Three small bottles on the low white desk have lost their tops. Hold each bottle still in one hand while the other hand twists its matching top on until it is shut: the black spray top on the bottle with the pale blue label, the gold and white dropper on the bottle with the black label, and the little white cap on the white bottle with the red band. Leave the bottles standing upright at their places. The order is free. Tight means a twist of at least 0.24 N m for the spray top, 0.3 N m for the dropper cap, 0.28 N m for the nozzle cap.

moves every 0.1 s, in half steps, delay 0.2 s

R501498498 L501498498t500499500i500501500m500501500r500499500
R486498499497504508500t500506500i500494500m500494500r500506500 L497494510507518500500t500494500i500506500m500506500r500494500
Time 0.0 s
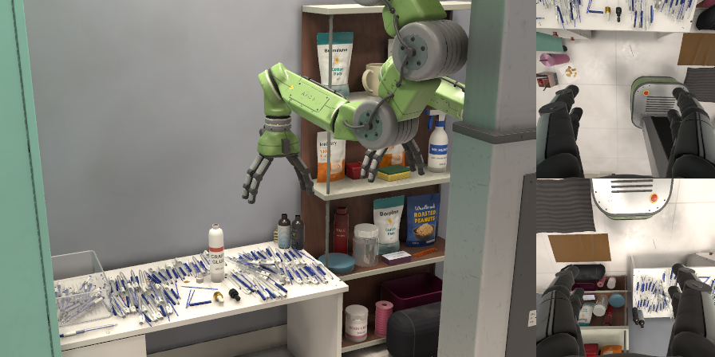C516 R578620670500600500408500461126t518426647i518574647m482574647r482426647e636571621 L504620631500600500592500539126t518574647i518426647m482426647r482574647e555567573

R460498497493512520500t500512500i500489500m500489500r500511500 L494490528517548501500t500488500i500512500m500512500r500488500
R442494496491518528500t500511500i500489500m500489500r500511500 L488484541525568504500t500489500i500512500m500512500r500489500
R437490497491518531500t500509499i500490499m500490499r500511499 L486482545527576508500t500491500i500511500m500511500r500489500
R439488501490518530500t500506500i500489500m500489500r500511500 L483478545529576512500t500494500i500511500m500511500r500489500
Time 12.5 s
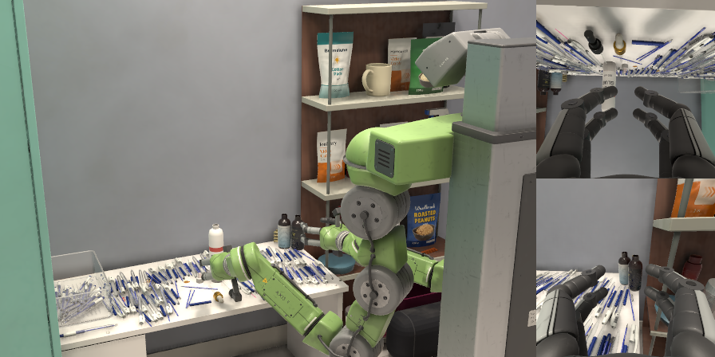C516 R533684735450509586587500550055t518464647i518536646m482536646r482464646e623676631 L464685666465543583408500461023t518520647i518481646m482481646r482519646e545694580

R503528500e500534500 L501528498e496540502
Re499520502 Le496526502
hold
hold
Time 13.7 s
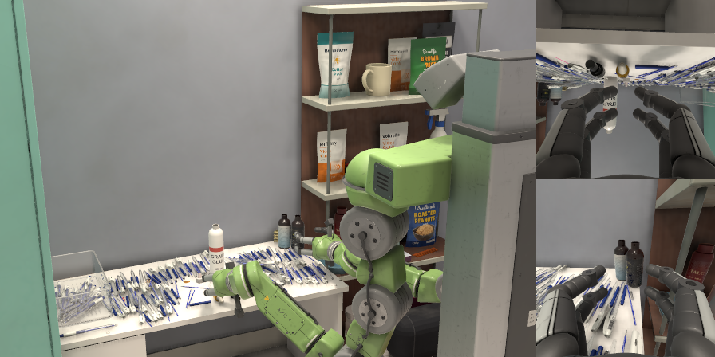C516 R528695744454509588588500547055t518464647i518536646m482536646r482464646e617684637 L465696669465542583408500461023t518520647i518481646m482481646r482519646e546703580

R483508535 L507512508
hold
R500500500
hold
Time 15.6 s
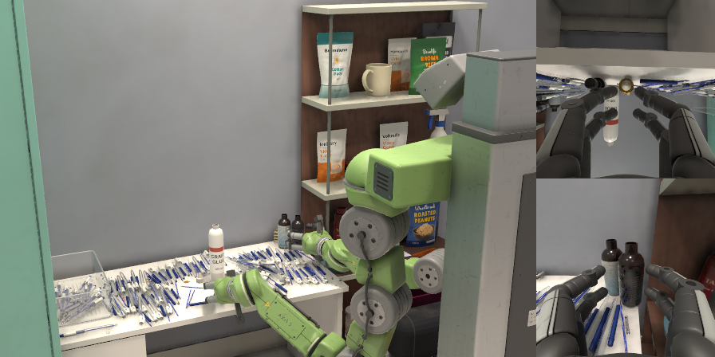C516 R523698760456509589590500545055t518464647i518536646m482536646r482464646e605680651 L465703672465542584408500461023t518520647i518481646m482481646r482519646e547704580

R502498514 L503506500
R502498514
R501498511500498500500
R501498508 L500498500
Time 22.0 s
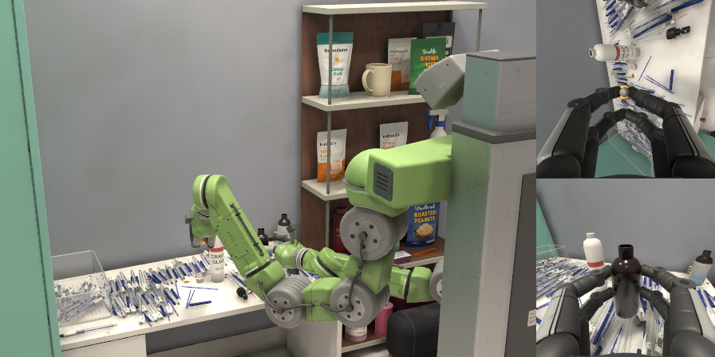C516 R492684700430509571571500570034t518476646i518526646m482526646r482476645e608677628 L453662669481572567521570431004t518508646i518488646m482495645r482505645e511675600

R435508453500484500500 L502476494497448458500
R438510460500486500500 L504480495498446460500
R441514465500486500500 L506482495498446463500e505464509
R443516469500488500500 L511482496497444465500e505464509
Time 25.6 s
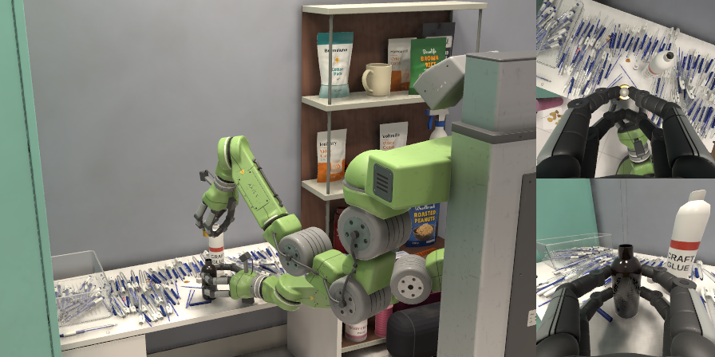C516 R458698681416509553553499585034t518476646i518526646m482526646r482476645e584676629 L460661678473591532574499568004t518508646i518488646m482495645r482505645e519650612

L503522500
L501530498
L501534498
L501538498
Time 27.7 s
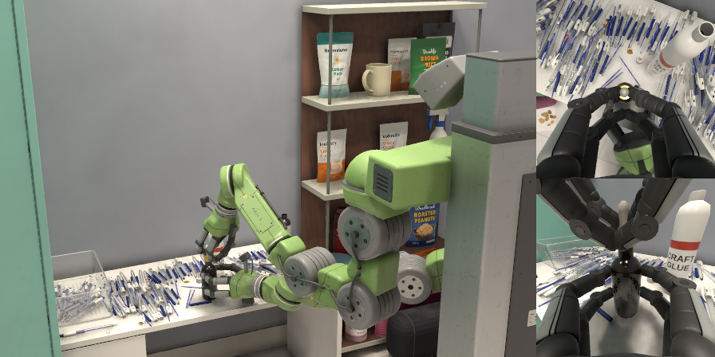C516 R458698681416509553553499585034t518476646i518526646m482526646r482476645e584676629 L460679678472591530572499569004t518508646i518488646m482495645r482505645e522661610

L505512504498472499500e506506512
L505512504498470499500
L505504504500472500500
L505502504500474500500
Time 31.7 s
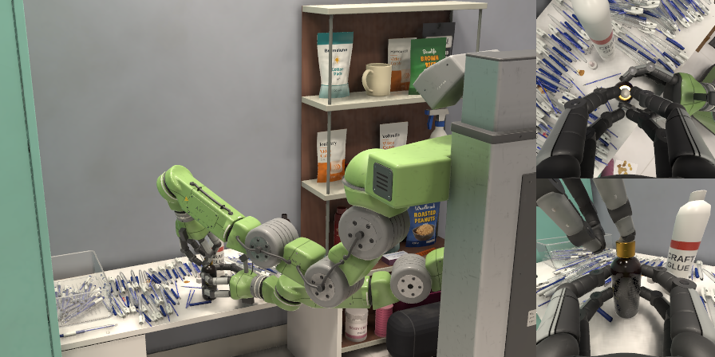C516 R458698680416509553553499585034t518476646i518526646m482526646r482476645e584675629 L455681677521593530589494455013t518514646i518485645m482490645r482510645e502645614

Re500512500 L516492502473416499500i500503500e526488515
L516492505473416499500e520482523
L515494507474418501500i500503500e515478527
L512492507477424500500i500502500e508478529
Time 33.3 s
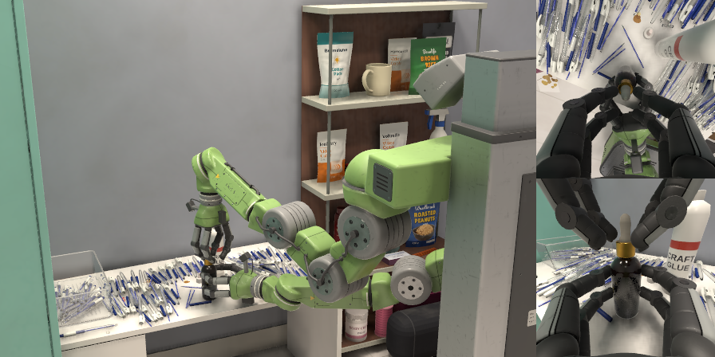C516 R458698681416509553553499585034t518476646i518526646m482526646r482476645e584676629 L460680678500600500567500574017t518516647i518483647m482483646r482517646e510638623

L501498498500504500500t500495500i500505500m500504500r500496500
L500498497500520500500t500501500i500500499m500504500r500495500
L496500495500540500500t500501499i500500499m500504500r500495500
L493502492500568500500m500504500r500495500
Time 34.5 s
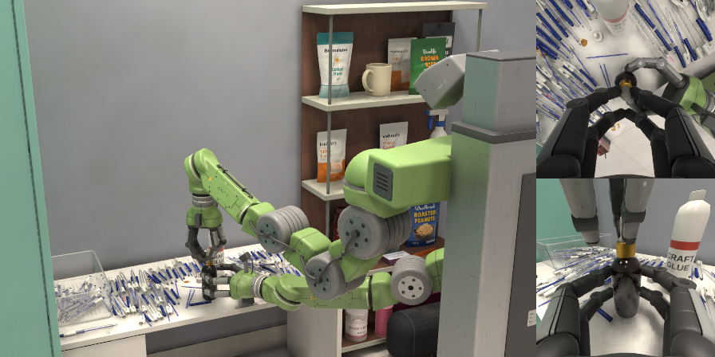C516 R458698680416509553553499585034t518476646i518526646m482526646r482476645e584676629 L455680677500600500592500461009t519511646i518487646m482494646r482505646e507640624

L492502514500614500500t499490496i500517493m500514493r500486493e489496514
L496502515500614500500t499489495i500518492m500515492r500485492e491498515
L498502516500614500500i500519492m500516492r500484492e493496515
L502500517499612502500t500488495i500521491m500517491r500483491e497496513
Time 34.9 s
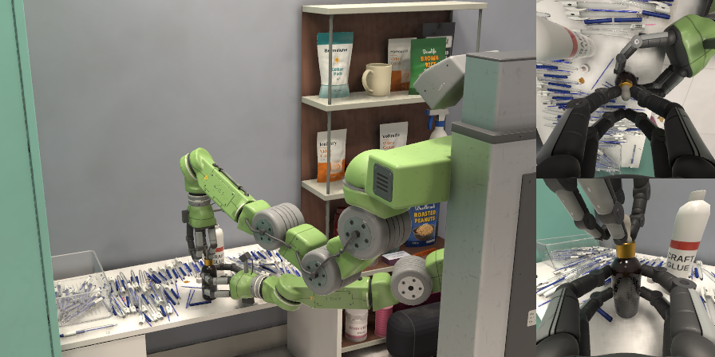C516 R458698680416509553553499585034t518476646i518526646m482526646r482476645e584676629 L453680680500600500535500406009t519511646i518487646m482494646r482505646e504639626

L506502515499610502500t500487494i500522490m500518490r500481490e500496513
L507502513499598502500t500486494i500523489m500520490r500480489
L508502509500580500500t500485493i500524488m500521489r500479488
L505500504500548500500t500484492i500525487m500522488r500478487
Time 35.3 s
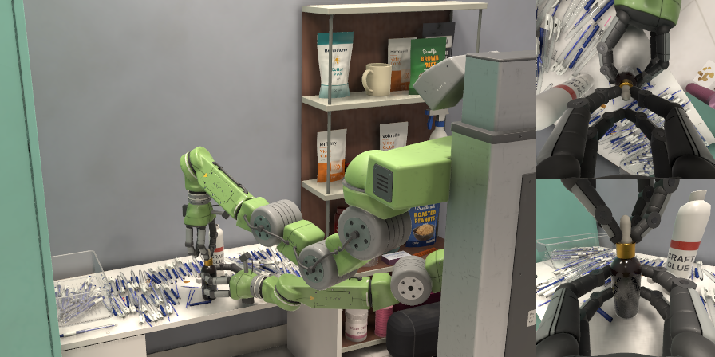C516 R458698680416509553553499585034t518476646i518526646m482526646r482476645e584676629 L453680683501600500458500409008t519511646i518487646m482494645r482505646e503638629

Li500527486m500523487r500477486
Lt499483491i500528485m500524486r500476485
Lt499482491i500529485m500525485r500475485
L501502498i500530483m500526484r500474484
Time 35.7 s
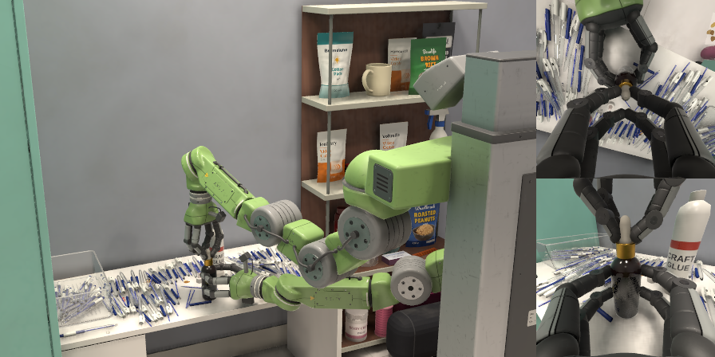C516 R458698680416509553553499585034t518476646i518526646m482526646r482476645e584676629 L454680685501600500427501431008t519511646i518487646m482494645r482505645e503639630

L501508498500502503500t500481490i500531482m500527483r500473483
L501516498499504502500t500480489i500532481m500528482r500472482
L501524498499508502500t500479488i500533481m500529481r500471481
L501532498499512502500t500478488i500534480m500530480r500470480
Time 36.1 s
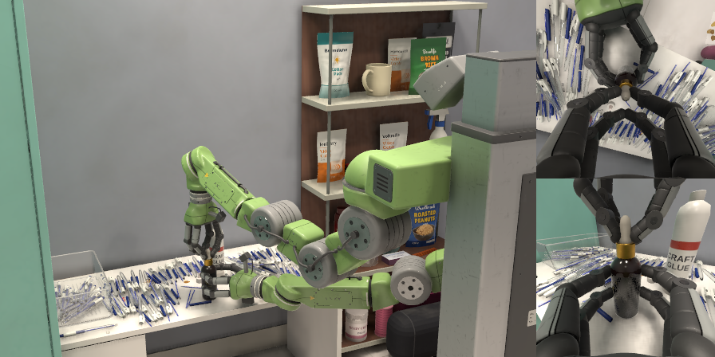C516 R458698681416509553553499585034t518476646i518526646m482526646r482476645e584676629 L454680685501600500427501432008t519511646i518487646m482495645r482504645e503639630

L503536500499518502500t499478488i500535480m500531480r500469479
L504540501497526500500t499477487i500536479m500532479r500468478
L504542501497532500500t499476487i500537478m500533478r500467477
L506542499499536502500t499476486i500538477m500533477r500466476e507530498
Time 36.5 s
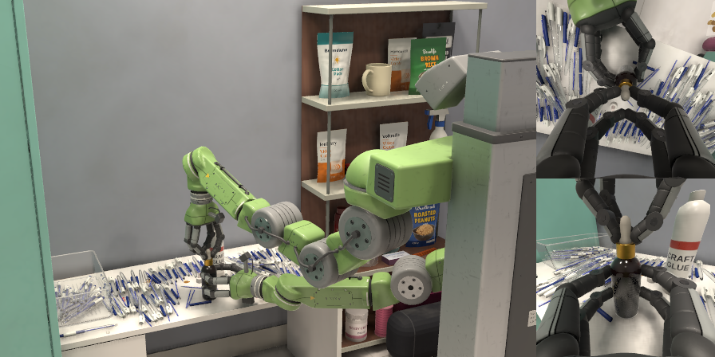C516 R458698681416509553553500585034t518476646i518526646m482526646r482476645e584676629 L454681685500600501421501439008t520510645i518486646m482495645r482504645e503640630

L507542500499538502500t499475486i500540477m500534476r500465475e511528496
L507542500499540502500t499475485i500541475m500535474r500464473
L507542500499540502500
L508540499502540501500t498473484i500542474m500537473r500463472
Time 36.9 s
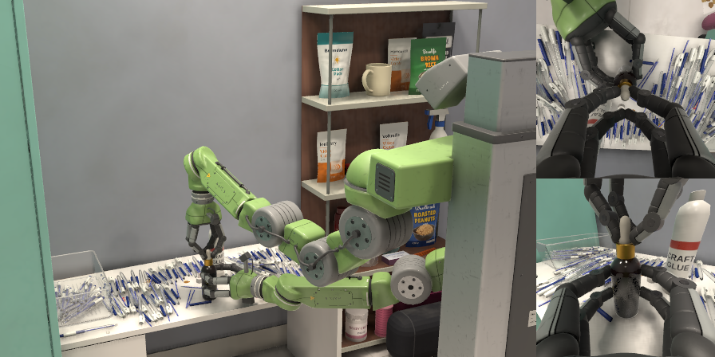C516 R458698680416509553553499585034t518476646i518526646m482526646r482476645e584676629 L455681686500600500408500460008t520510645i518486645m482495645r482504645e504640631

L507540498502538501500t498473483i500543472m500538471r500462470e510534493
Re504504498 L507540498500536500500t498472482i500544471m500538470r500461469e510530493
L506540499500524500500t499471482i500545470m500539469r500460468e509530495
L504540498t499471481i500546469m500540468r500460467
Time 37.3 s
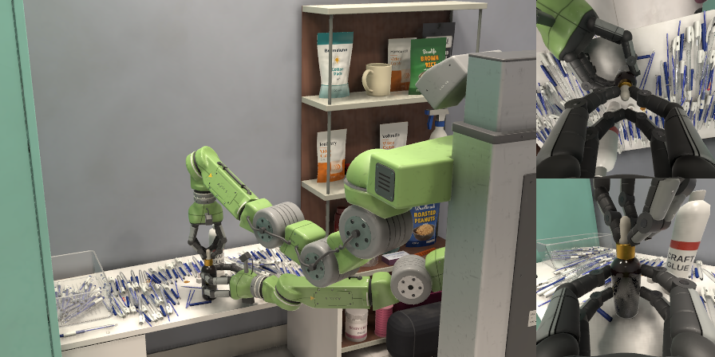C516 R458698681416509553553499585034t518476646i518526646m482526646r482476645e584676629 L456681686500600500401500486008t519509645i518485645m482495645r482504645e504641631

Lt499470481i500547468m500541467r500459466
hold
L501540498502502501500
L504540498502518501500e509530492
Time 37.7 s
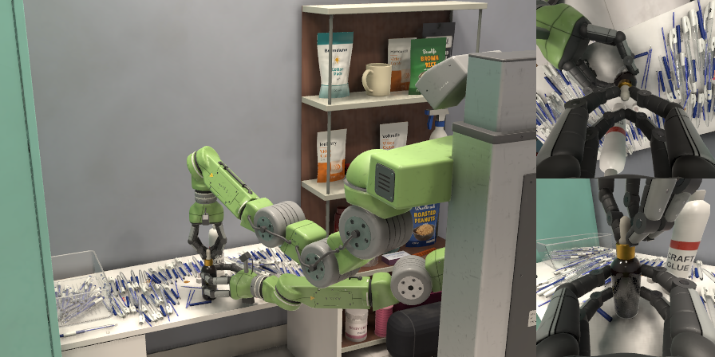C516 R458698681416509553553499585034t518476646i518526646m482526646r482476645e584676629 L457681686500600499400500497008t519509645i518485645m482495645r482504645e505640631

L507540498500534500500
L510540497500548500500
L511540496502556501500e511538489
L511540496503560500500e513536487
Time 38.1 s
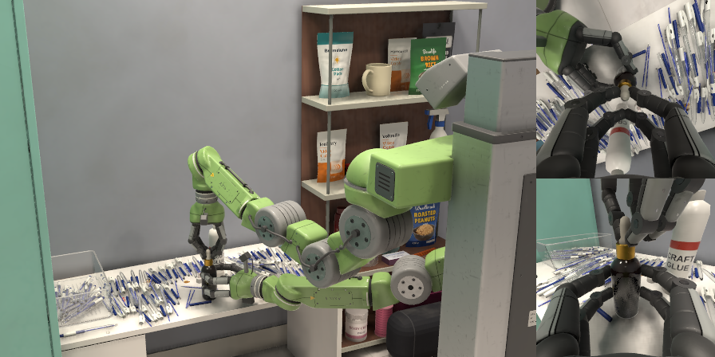C516 R458698681416509553553499585034t518476646i518526646m482526646r482476645e584676629 L457681686500600499400500509008t519509645i518485645m482495645r482504645e505640631

L509540495501560498500e511532486
L509540495501560498500e510534487
L509540492503558500500e511532486
Re504508498 L509540492503556500500e509532485
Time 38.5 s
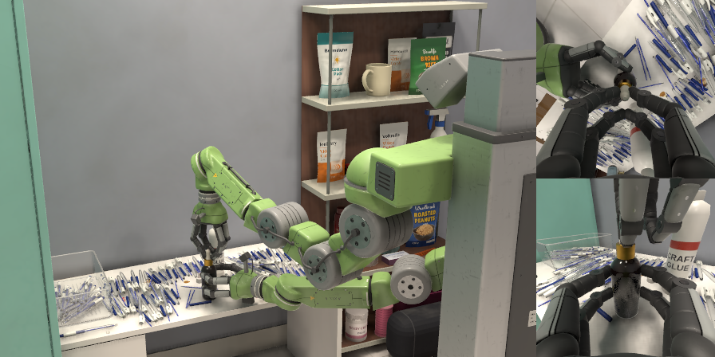C516 R458698681416509553553499585034t518476646i518526646m482526646r482476645e584676629 L459681686499600499412500547008t519509645i518485645m482495645r482504645e507641630

L508540493502552497500e508530486
L506540492502544497500e506530489
L505540494502536497500e504528488
L504540495502522497500e503528490
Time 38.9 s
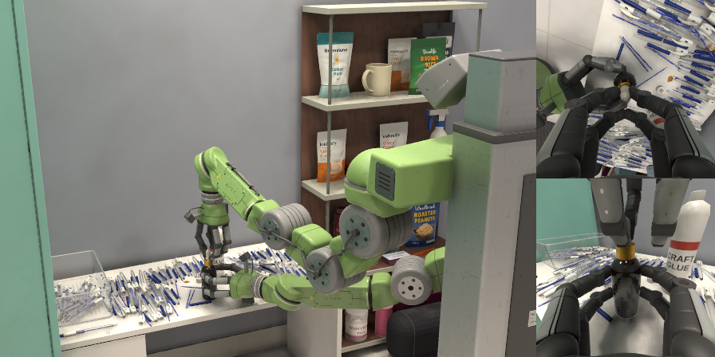C516 R458698681416509553553499585034t518476646i518526646m482526646r482476645e584676629 L460681684498600499436500577008t519509645i518485645m482495645r482504645e508641629

Le500528493
hold
hold
L501540496501514496500
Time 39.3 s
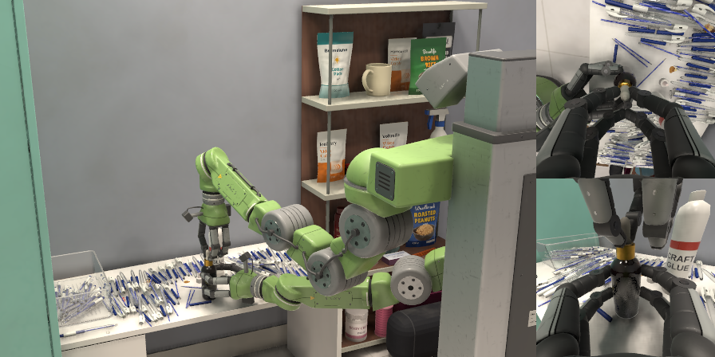C516 R458698681416509553553499585034t518476646i518526646m482526646r482476645e584676629 L461681684498600499450500587008t519509645i518485645m482495645r482504645e509642628

L502540494501528496500
L503540492501536496500
Rm500453473r500547473 L503540492502536494500
L503540492502536494500
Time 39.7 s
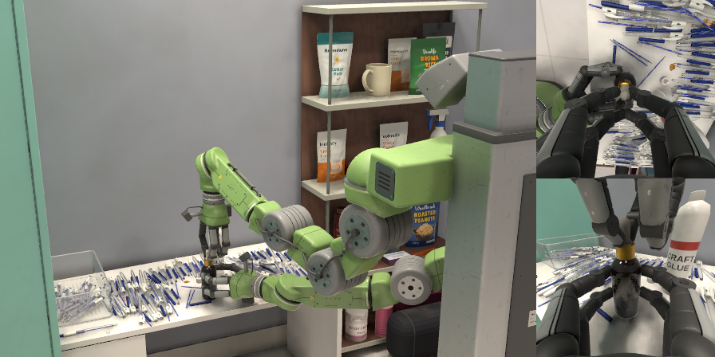C516 R458698681416509553553499585034t518476646i518526646m482525646r482476646e584676629 L461681684498600499458500591008t519509645i518485645m482495645r482504645e509642628

L502540491501536496500
L502540491501536496500
L500540493502532494500
L499540494502522494500
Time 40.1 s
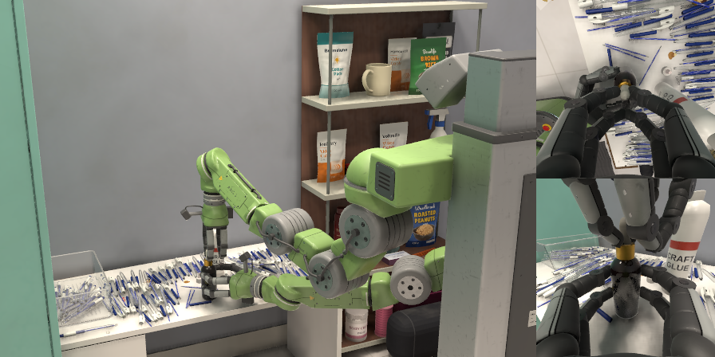C516 R458698681416509554554499584034t518476646i518526646m482525646r482475646e584676629 L462681683497600499480500598008t520509645i518485645m482495645r482504645e510644627

L501540496
hold
hold
Rt500528488i500463483m500463483r500538481 L500520500500498493500t498470481i500546469m500540468
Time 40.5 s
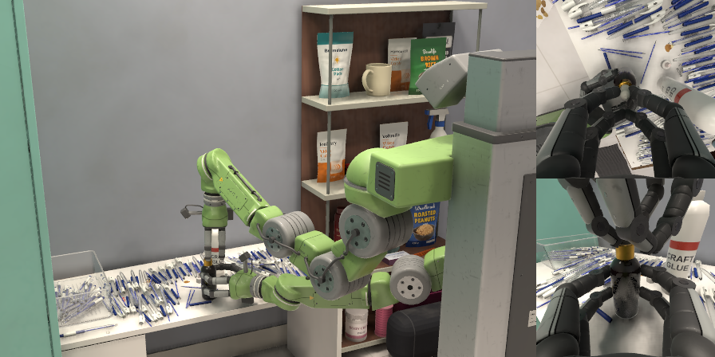C516 R458698681416509554554499584034t518475646i518525646m482525646r482475646e583676629 L462681682497600500494500600008t520509645i518485645m482495645r482504645e510645627

Rt500510497i500486496m500486496r500514496 L500502500500492493500t498479488i500537480m500530479r500470478
Rt500499500i500500501m500500501r500500501 L500498500t499496497i500514495m500506495r500494495
Rt500499500i500501500m500501500r500499500 Lt499509501i500496501m500487501r500514501
Rt500499500i500501500m500501500r500499500 Lt499511502i500493501m500485502r500516502
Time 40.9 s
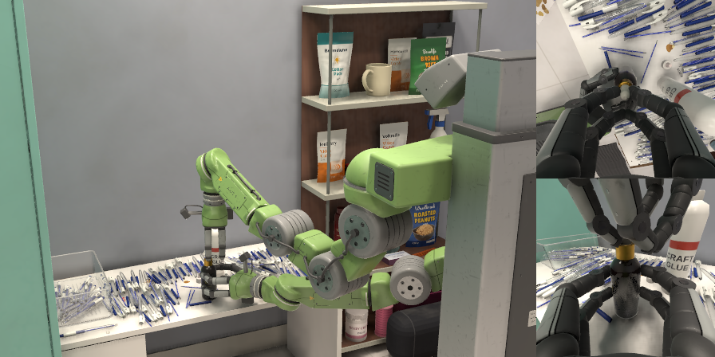C516 R458698681416509554554499584035t518475646i518526646m482525646r482475646e584676629 L462681682499600499491500600008t520510645i518486645m482495645r482504645e510644627

Rt500498499i500501499m500501499r500499499 L503498500t498511502i500491501
Rt500495500i500505500m500505500r500495500 L501498498500500500500t499505501i500492501
R504498498t500491500i500509500m500509500r500491500 L501494498t500501500i500497500
R513494490t500493500i500507500m500507500r500493500 L501480498501498498500t500499500i500501500r500501500
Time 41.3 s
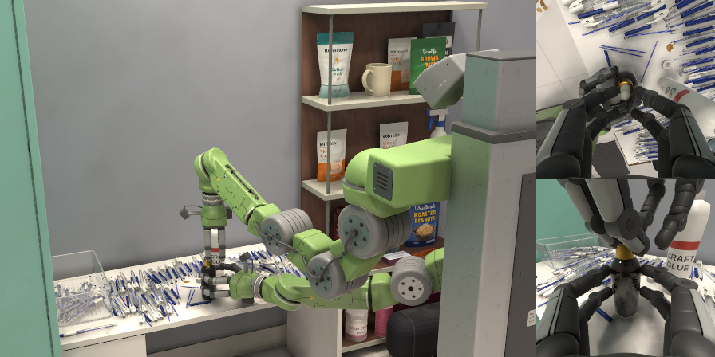C516 R458698681416509553553499585040t518472646i518528646m482528646r482472647e584677629 L462681682500600500490500600023t519520647i518481646m482482646r482518646e509643627

R525492481500502500500t500496500i500504500m500504500 L502464501503496500500
R541490473499504502500 L502452501503494500500t500499500
R551484473 L503452500504494498500
R561478483500506503500 L504462498508492496500
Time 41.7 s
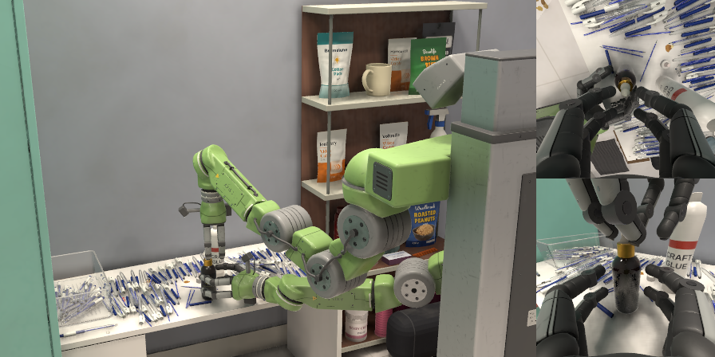C516 R461698679416509554554500584056t518464646i518536646m482535646r482465647e587678628 L461678682500600501489499599026t518521647i518479646m482480647r482520647e509640626

R566472496502508501500 L505474496509486495500
R575472507500510500500 L511484496510484493500
R581472519500510500500 L516486495510482493500
R582478535502512501500 L520486493513482493500
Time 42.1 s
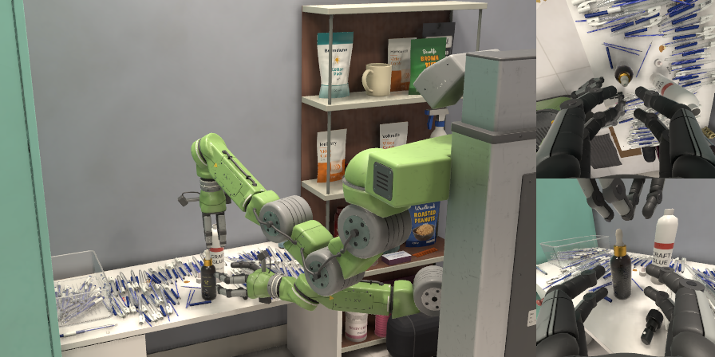C516 R472694675418509557557500582056t518464646i518536646m482535646r482464646e599681624 L462670682503600505483495598025t518520647i518480646m482480647r482521647e509634625

R577484551502514501500 L522488491513484493500
R570490569500516500500 L522492491512484491500
R568492582500518500500 L523496493510484493500
R565494590502516501500 L523498493512482491500
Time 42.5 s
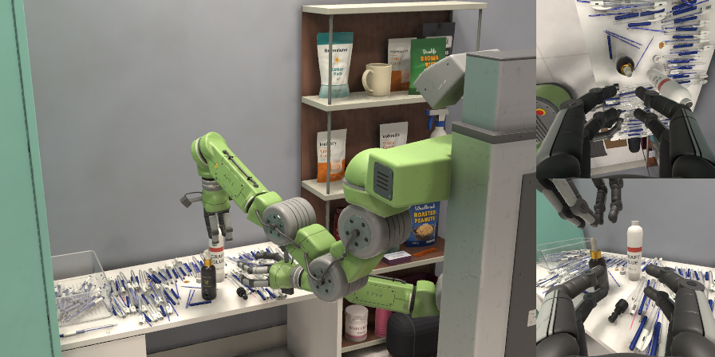C516 R488690682422509563563500578056t518464646i518536646m482535646r482464646e611683623 L466667681506599515470488595025t518520647i518480646m482480647r482521647e511635620

R562496593502516501500 L525498494515480491500
R559498598500516500500 L525500494515478491500
R556500601500516500500 L528504494515478491500
R552502606500516500500e501496516 L528506494513478490500e515540477
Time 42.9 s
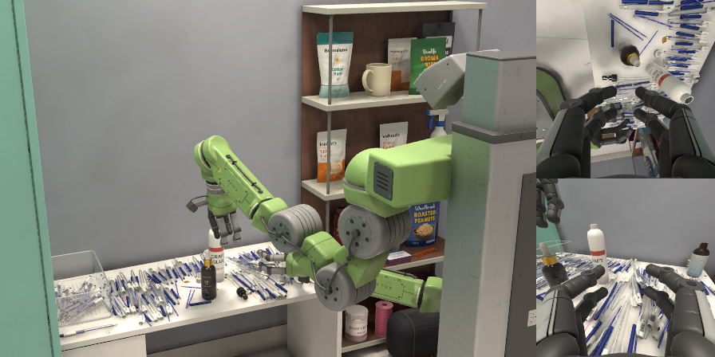C516 R502689700430509571571500571056t518464646i518536646m482536646r482464646e617683626 L470667680509596524457482589025t518520647i518480646m482480647r482521647e514638615

R546504608500516500500 L528506494513480490500
R538506608500516500500 L526508495515480491500
R530506602500514500500 L526506495515480491500
R525510592500512500500 L525508494513480490500
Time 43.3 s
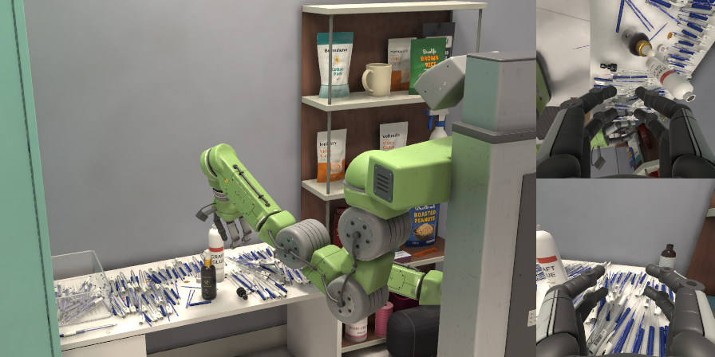C516 R511689719437509577577500564056t518464646i518536646m482536646r482464646e616682631 L475668680511593534445477580025t518520647i518480646m482480647r482521647e518645609

R518514585500510500500 L522508494512482491500
R515516579500508500500 L521510496513482493500
R510518576500506500500 L521510496513482493500
R505522569500506500500 L519512495512482491500
